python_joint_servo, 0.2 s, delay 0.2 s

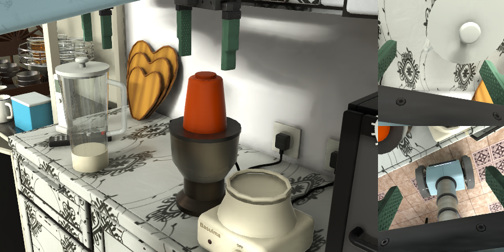R joints 101 19 -87 83 -80 98 -116, 482 -65 367, 0 0 -100, 0 -100 0, 110. L joints 100 60 -92 95 96 -97 35, 463 355 332, 0 0 -100, 0 100 0, 110. Torso joints 409. Camera 98 -626 505, 50 79 -35, 85 -53 0
right.servo_j([1.771, 0.337, -1.527, 1.441, -1.396, 1.703, -2.021])
right.gripper.move(0.110)
left.servo_j([1.754, 1.040, -1.598, 1.651, 1.674, -1.693, 0.617])
left.gripper.move(0.110)
torso.move(0.409)

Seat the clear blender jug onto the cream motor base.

right.servo_j([1.778, 0.335, -1.522, 1.437, -1.390, 1.711, -2.022])
left.servo_j([1.756, 1.044, -1.599, 1.674, 1.658, -1.690, 0.608])
